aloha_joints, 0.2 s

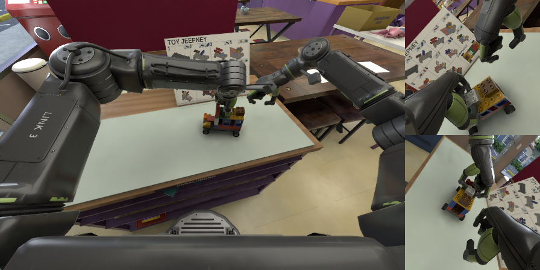R joints 84 48 -73 73 113 -80 -56, 540 -237 111, 0 -1 -100, 16 99 -1, 19, tips 17 23 106, 17 71 108, 6 43 74, -10 40 66, -22 39 59. L joints 103 3 -99 89 66 -76 84, 501 -99 109, 0 0 -100, -99 13 0, 16, tips 17 -25 106, 17 -68 107, 6 -45 63, -10 -43 56, -22 -42 51. Torso joints 275. Base. Head 0 52. Camera 96 -2 477, 62 0 -79, 0 -100 0
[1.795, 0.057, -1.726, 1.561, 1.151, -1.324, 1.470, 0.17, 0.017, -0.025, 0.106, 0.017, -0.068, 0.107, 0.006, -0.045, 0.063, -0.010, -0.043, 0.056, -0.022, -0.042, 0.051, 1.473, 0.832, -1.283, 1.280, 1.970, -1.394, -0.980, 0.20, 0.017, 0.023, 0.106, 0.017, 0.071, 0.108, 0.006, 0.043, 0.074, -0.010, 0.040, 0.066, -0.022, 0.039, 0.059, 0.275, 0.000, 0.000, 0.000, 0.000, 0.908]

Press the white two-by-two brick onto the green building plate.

[1.784, 0.055, -1.736, 1.559, 1.147, -1.319, 1.472, 0.00, 0.017, -0.036, 0.102, 0.019, -0.055, 0.101, 0.006, -0.045, 0.063, -0.010, -0.043, 0.056, -0.022, -0.042, 0.052, 1.473, 0.830, -1.283, 1.275, 1.971, -1.396, -0.982, 0.20, 0.017, 0.023, 0.106, 0.017, 0.071, 0.108, 0.006, 0.043, 0.074, -0.010, 0.040, 0.066, -0.022, 0.039, 0.059, 0.275, 0.000, 0.000, 0.000, 0.000, 0.908]
